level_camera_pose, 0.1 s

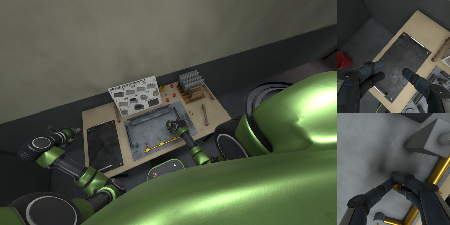R 22 961 347, 0 100 -1, 75 -1 -66, 2, tips 0 -9 145, 12 9 146, -12 11 147. L -556 647 187, -40 90 18, 53 7 85, 30, tips 0 24 146, 12 -23 147, -12 -23 147. Base. Camera 1003, 0 88 48, 100 0 0
R505740337500600499575499434002t500500500i500500500m500500500 L361662297460590518553507585030t500500500i500500500m500500500 B500500500

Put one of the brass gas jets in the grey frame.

R505740337500600500565500424002t500499500i500501500m500502500 Li500500499m500500499
